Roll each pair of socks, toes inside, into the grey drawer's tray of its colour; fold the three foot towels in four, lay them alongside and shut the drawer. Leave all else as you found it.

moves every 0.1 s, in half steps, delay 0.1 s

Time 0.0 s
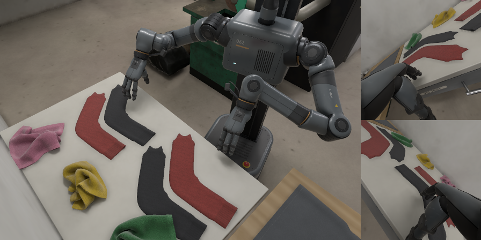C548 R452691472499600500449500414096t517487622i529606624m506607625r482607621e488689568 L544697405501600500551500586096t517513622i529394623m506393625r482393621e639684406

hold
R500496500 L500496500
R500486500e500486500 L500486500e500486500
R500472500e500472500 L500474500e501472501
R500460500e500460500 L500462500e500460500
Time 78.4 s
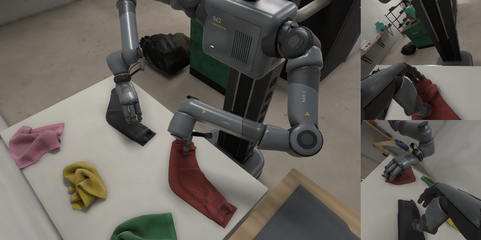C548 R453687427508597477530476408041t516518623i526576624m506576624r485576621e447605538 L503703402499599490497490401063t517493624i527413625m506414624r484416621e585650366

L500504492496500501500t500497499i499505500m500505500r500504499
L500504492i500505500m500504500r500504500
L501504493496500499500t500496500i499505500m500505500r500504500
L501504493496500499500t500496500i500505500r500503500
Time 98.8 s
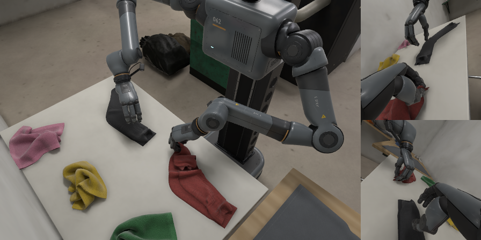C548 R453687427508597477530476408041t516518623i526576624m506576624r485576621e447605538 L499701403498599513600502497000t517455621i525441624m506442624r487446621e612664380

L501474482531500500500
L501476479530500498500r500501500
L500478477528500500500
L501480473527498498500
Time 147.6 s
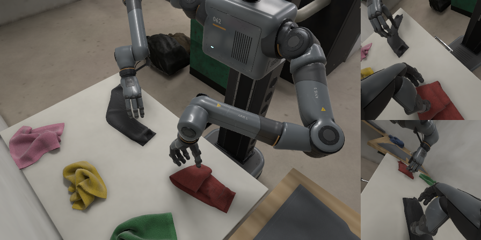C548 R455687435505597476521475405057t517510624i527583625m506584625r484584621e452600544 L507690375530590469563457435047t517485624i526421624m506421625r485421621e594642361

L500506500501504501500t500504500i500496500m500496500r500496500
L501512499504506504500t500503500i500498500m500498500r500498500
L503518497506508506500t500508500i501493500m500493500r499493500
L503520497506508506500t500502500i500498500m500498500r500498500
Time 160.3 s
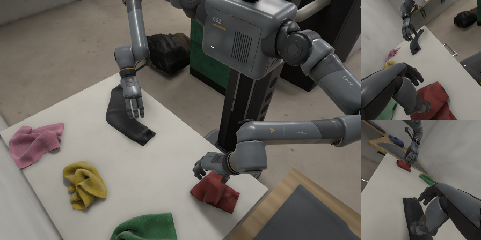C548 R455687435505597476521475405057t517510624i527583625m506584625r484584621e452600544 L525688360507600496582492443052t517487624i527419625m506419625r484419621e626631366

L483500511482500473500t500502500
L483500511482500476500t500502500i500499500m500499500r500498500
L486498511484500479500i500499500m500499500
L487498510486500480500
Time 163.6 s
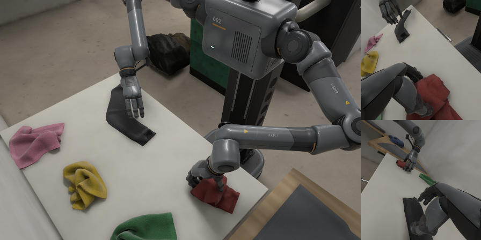C548 R455687435505597476521475405057t517510624i527583625m506584625r484584621e452600544 L522701359524595481576470442070t517495625i528409626m506407625r484411621e615637363

L503504500496500493500t500496500i500503500m500502500r500502500
L501504499496500493500i500503500m500503500
L503504497496500493500t500497500i500504500r500503500
L503506497496500493500t500497500m500503500r500503500
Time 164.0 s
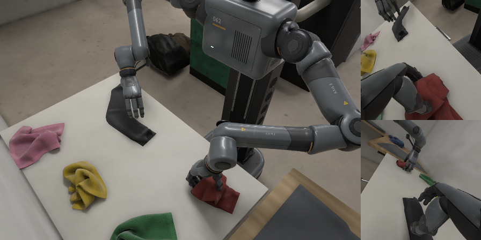C548 R455687435505597476521475405057t517510624i527583625m506584625r484584621e452600544 L523701359528594479575465443063t517490625i527412625m506410625r484412621e613638363

L503506497494500494500t500497499i500504500m500503500r500503500
L504506499494500494500t500497499m500503500r500503500
L504506499496500493500t500496499i500504500m500503500r500503500
L503506497496500493500t500494499i500506499m500506499r501506500
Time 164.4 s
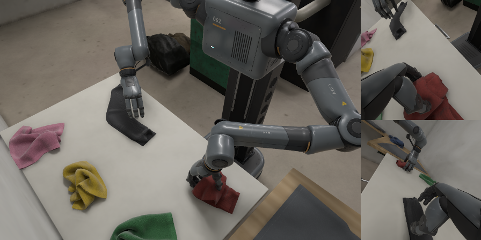C548 R455687435505597476521475405057t517510624i527583625m506584625r484584621e452600544 L523701359531592476573461444055t517487624i527417625m506413625r484416621e612638363

L503506497496500493500t500493499i500507499m500507499r501507500
L503504497496500493500t500493499i499507499m500507500r501507500
L500502500493500493500t500493499i500506500m500506500r501507500
L499502501493500493500t500493499i500506500m500506500r501506500
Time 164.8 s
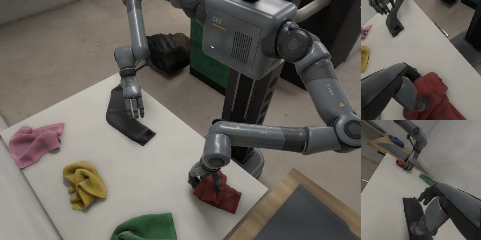C548 R455687435505597476521475405057t517510624i527583625m506584625r484584621e452600544 L524702358535590473571456446041t517480623i526424624m506421624r485423621e610638362

L499502501494500492500t500494499i500505500m500505500r501506500
L500502500494500492500t500495499i500505499m500505500r500505500
L500502500494500494500t500495499i500505499m500505500r500505500
L500502500494500494500
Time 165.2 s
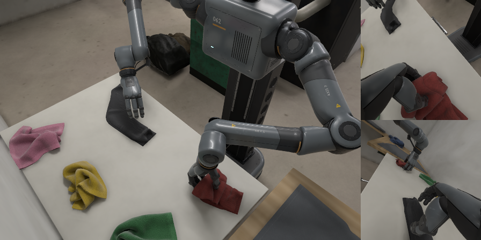C548 R455687435505597476521475405057t517510624i527583625m506584625r484584621e452600544 L524702359541586469568449448028t517473622i526430624m506428624r485430621e607639362

L500502500494500492500t500496500i500504500m500503500r500503500
L499502501494500492500t500496500m500503500r500503500
L499504501494500494500i500503500
Lt501495499i500504500m500503500r500503499
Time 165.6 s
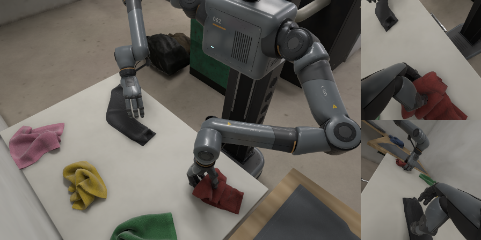C548 R455687435505597476521475405057t517510624i527583625m506584625r484584621e452600544 L523702359545582465566443450021t517470622i525434624m506432624r486434621e604639361

L501502499500500497500m500502500r500503499
Lt500495499i500504499m500502500r500503500
L501502499t500495499i500504499m500502500r500503500
hold
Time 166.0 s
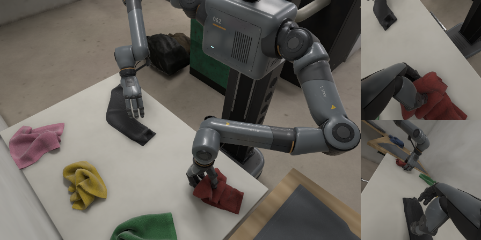C548 R455687435505597476521475405057t517510624i527583625m506584625r484584621e452600544 L523702359546582465565442450017t517469622i525436624m506435623r486437621e603640361

Lr500502500
Lt501495499i500503500m500501500
L504500499
Lt501494499i500504499m500502500r500501500
Lr500502500
Lt500493499i500504499
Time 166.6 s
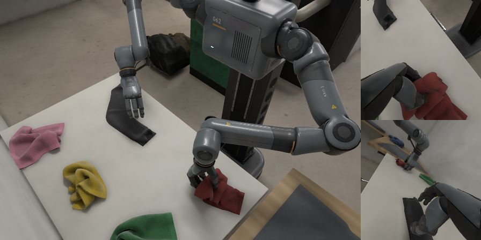C548 R455687435505597476521475405057t517510624i527583625m506584625r484584621e452600544 L524702358546582465565442450016t517469622i525437624m506436624r486439621e604639361

Lm500502500
Li500504499
Lt501493498i500505499m500503500r500502500
L500498500501500504500t501492498
L496492501504500507500
L494486503509498511500i500505499m500503499
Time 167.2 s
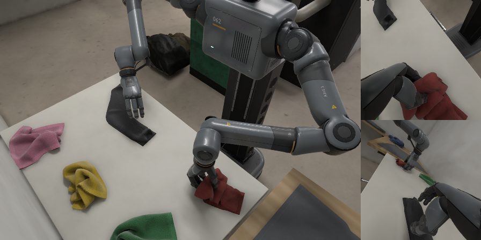C548 R455687435505597476521475405057t517510624i527583625m506584625r484584621e452600544 L524702358545582465565443450014t517468623i525438624m506437624r486441621e604639361

L496482504513496516500i500506499
L497480506516496521500r500502499
L497478503517496525500m500503499
L500480503518496524500t501491498
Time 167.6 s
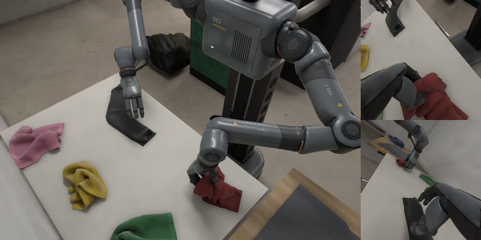C548 R455687435505597476521475405057t517510624i527583625m506584625r484584621e452600544 L522699360536590474572456447014t517468623i525438625m506438624r486442621e609638362

L501482501518496524500
L503484500517496525500m500503499
L508486497518496527500i499506498
L514488497518494527500r500502500
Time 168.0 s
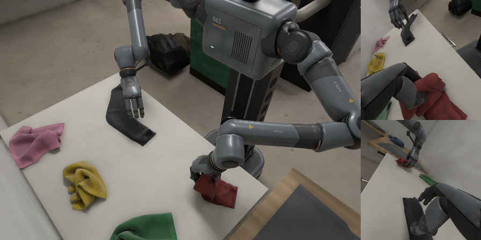C548 R455687435505597476521475405057t517510624i527583625m506584625r484584621e452600544 L522695360518597487581477445013t517468623i525438625m506438624r486442621e618635364

L517488494520492528500e551480520
L520490491518492530500
L523492491518494530500
L523494491518494530500
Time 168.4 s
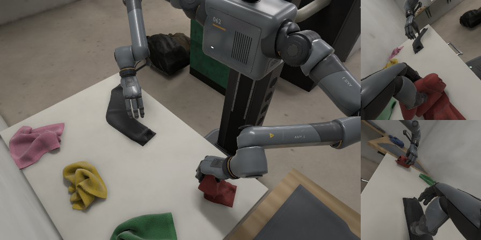C548 R455687435505597476521475405057t517510624i527583625m506584625r484584621e452600544 L524692360497600501585503448013t517467623i525438625m506438624r487443621e629632368

L523498491517494528500
L523502491516494527500
L524506490516494527500
L527510490514496528500
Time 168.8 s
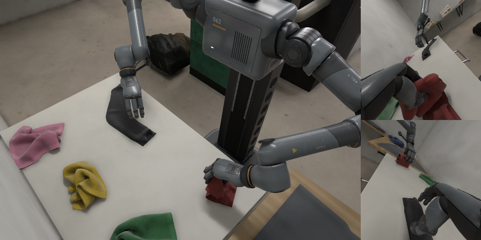C548 R455687435505597476521475405057t517510624i527583625m506584625r484584621e452600544 L529692358475596513584528454013t517467623i525438625m506438624r487443621e637634375

L528512489516496530500
L528514489514494528500e511544540
L528516489513494527500e506542537
L527518490513496524500e500542534
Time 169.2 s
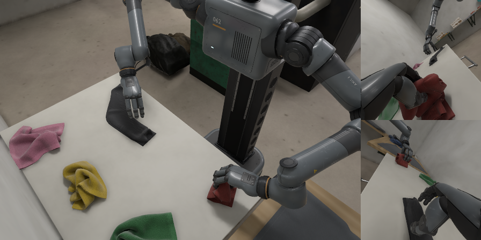C548 R455687435505597476521475405057t517510624i527583625m506584625r484584621e452600544 L534694356454586522577550462013t517467623i525438625m506438624r487443621e641643384

L525518491511498523500e494542528
L523516491510498518500e493532521
L518514493509498514500
L510510496504498510500
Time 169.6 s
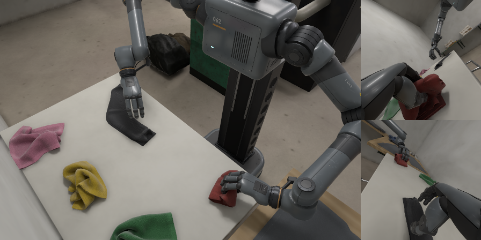C548 R455687435505597476521475405057t517510624i527583625m506584625r484584621e452600544 L539697354440575527568566469013t517467623i525438625m506438624r487443621e641651391

L504504499
hold
L500500500
hold
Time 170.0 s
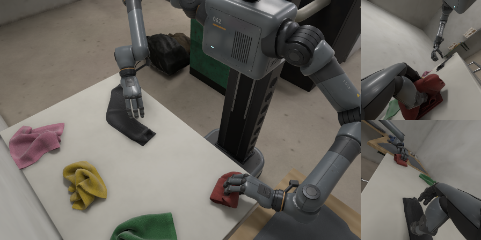C548 R455687435505597476521475405057t517510624i527583625m506584625r484584621e452600544 L540698354436572528566569470013t517467623i525438625m506438624r487443621e640653392

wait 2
L500502500
L500504500
L500506500
L500506500
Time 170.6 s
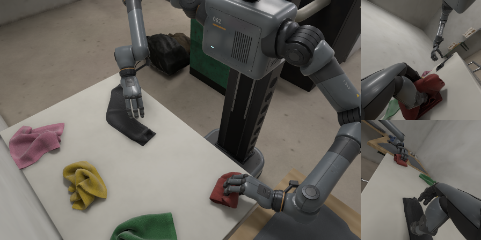C548 R455687435505597476521475405057t517510624i527583625m506584625r484584621e452600544 L540699354437572528566569470013t517467623i525438625m506438624r487443621e640654392

L500502500500500497500
L500500500497500494500
L501498501496500493500t500494499i500505499r500499500
L501498501497500492500t500500499i500500499m500499500r499494500
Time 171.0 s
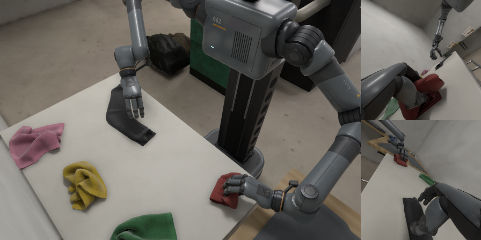C548 R455687435505597476521475405057t517510624i527583625m506584625r484584621e452600544 L540699354439574527568567469013t517467623i525438625m506438624r487443621e640653392

L500498500499500493500t500504500i500497500m500497500r499492500
L500498500497500494500r499493500
L500496500497500494500t500507500i501494500m500494500r499492500
L500496500497500494500t500504500m500496500r500496500
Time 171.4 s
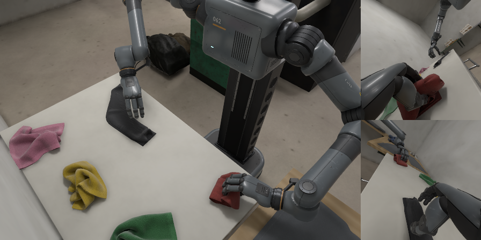C548 R455687435505597476521475405057t517510624i527583625m506584625r484584621e452600544 L540699354443578526571563468021t517472623i525435625m506435624r486435621e642651391

L500498500496500493500t500509500i501492500m500493500r499493500
L500498500496500493500t500505500i500496500m500496500
Lt500503500
Lt500499500
